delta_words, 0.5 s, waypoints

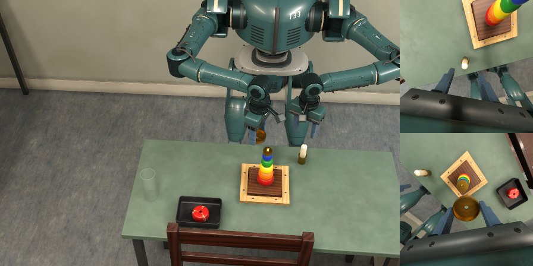R 149 1220 1171, 0 100 0, -52 0 -85, 59. L 324 1287 1250, 0 100 -1, -81 1 58, 54. Base. Camera 1464, -2 72 70, 100 3 0

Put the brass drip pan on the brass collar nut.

R right 5 down 13 near 3 ccw 1 close 10 L right 9 down 50 away 7 ccw 24 B500500500
